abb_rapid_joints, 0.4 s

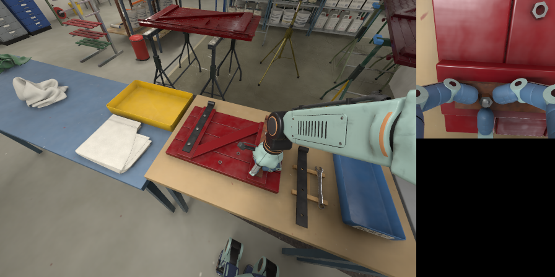R joints -27 11 118 -7 43 51, 347 181 46, -1 0 -100, 94 -34 0, 20, tips 0 -18 133, 16 8 133, -15 9 132. Torso joints 224. Base. Camera 40 243 582, 52 27 -81, 46 -89 0
MoveAbsJ [-26.9,11.1,117.5,-6.6,43.1,51.3], vmax, fine, tool0;
g_MoveTo 19.5;
Set_thumb [0.0,-17.8,132.9];
Set_index [15.6,8.3,132.7];
Set_middle [-15.5,8.8,132.3];
Set_torso [224.2];
Set_base [0.0,0.0,0.0];

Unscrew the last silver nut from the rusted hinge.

MoveAbsJ [-26.9,11.3,117.3,-6.7,43.4,106.6], vmax, fine, tool0;
g_MoveTo 19.2;
Set_index [15.8,8.4,132.8];
Set_middle [-15.6,8.8,132.2];
Set_base [-0.1,0.0,0.0];
